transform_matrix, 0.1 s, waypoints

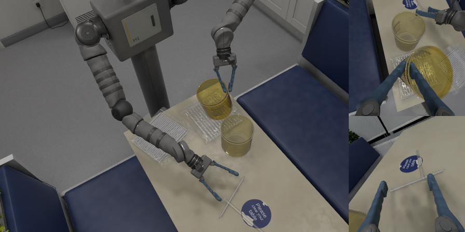R 828 -71 803, 83 37 -43, 28 -93 -25, 115. L 504 181 961, 48 -25 -84, -46 -89 0, 4. Camera 1215 -394 2092, -53 21 -82, 53 84 -13
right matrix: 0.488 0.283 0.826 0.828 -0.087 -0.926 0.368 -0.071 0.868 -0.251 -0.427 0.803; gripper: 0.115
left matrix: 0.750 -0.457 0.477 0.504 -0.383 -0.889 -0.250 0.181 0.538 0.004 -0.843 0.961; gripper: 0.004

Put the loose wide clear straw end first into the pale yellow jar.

right matrix: 0.538 0.264 0.801 0.831 0.028 -0.955 0.296 -0.090 0.842 -0.137 -0.521 0.797; gripper: 0.085
left matrix: 0.745 -0.456 0.487 0.504 -0.382 -0.890 -0.248 0.180 0.547 -0.002 -0.837 0.961; gripper: 0.003
